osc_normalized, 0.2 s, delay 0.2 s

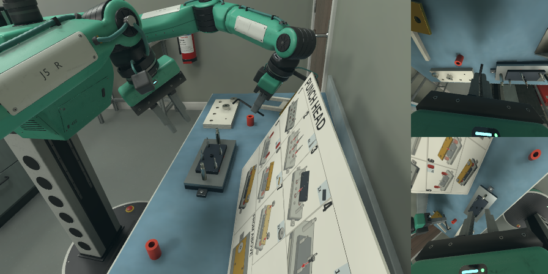R 504 -164 208, 26 24 -94, -69 -63 -35, 26. L 635 92 109, -47 13 -87, -27 -96 0, 4. Base. Camera 708 -582 454, -29 79 -54, 96 26 -13

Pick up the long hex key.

[0.042, 0.248, -0.020, 0.134, -0.058, 0.203, 0.53, -0.094, 0.002, 0.037, -0.018, 0.101, 0.519, 1.00, 0.000, 0.000, 0.000]
